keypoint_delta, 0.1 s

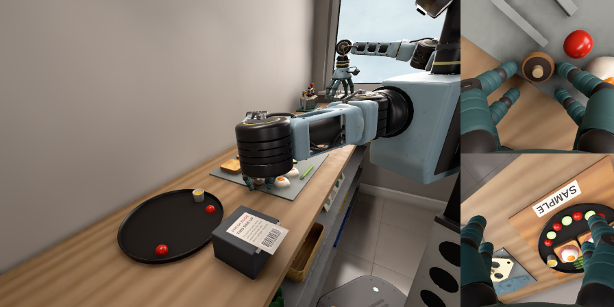R 534 199 1096, 0 100 0, -94 0 -35, 112, tips 19 -66 131, 19 66 131, -19 66 131, -19 -66 131. L 68 395 641, 0 100 0, 100 0 4, 44, tips 19 29 131, 19 -30 131, -19 -30 131, -19 30 131. Base. Camera 418, -3 39 92, 100 8 0

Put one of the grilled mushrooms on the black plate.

R500500500 L500501500490499500510499501t500496500i500508499m500508499r500492499 B500500500
